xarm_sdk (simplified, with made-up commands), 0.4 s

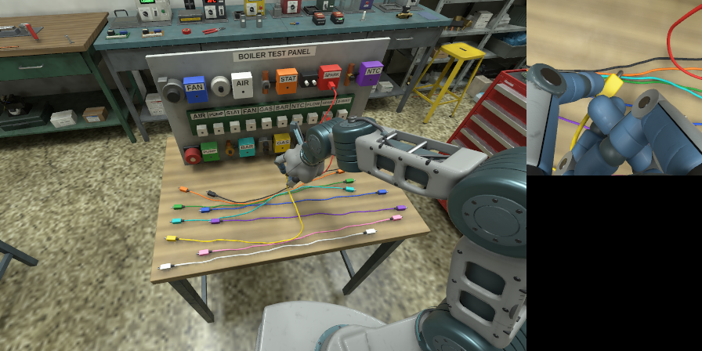R 507 161 138, 37 23 -90, -18 -93 -31, 0, tips 0 -26 158, -23 0 98, 0 -16 133, 1 0 149. Base. Head 9 50. Camera 17 175 697, 64 10 -76, 15 -99 0
arm.set_servo_cartesian([507.1, 160.6, 138.3, -160.8, -17.8, -17.1])
arm.set_gripper_position(0)
arm.move_thumb(0.0, -25.7, 158.3)
arm.move_index(-23.3, 0.0, 98.4)
arm.move_middle(0.0, -15.6, 133.0)
arm.move_ring(1.0, 0.0, 149.2)
base.move(0.0, 0.0, 0.0)
head.move(8.9, 49.5)

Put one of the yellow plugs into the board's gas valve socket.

arm.set_servo_cartesian([529.2, 145.4, 182.8, -160.8, -22.5, -9.4])
arm.move_thumb(0.0, 2.0, 143.8)
arm.move_index(-23.4, 0.0, 98.3)
arm.move_middle(0.0, -10.5, 139.7)
arm.move_ring(8.9, 0.0, 143.6)
head.move(8.8, 49.5)
